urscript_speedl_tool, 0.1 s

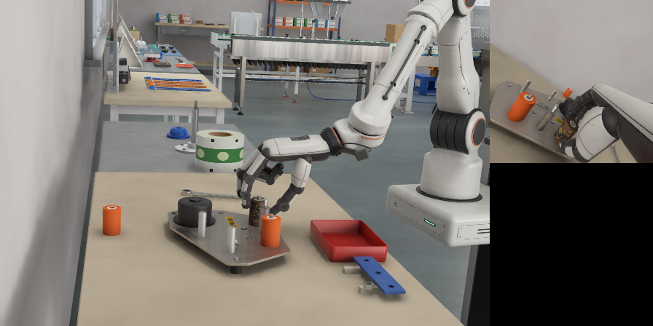R 57 427 1418, -40 92 -3, -92 -40 -7, 39, tips 22 34 177, 34 96 178, 9 93 178, -14 57 94, -31 55 84. Base. Camera 1347, 1 23 97, 100 -6 0

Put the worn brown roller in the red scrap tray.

speedl(in_tool([0.000, 0.000, 0.000, 0.00, 0.00, 0.00]), a=5)
rq_move(197)
set_thumb([0.000, 0.010, 0.000])
set_index([0.000, -0.015, 0.000])
set_middle([0.000, -0.018, 0.000])
set_ring([0.000, 0.000, 0.000])
set_little([0.000, 0.000, 0.000])
set_base([0.000, 0.000, 0.00])
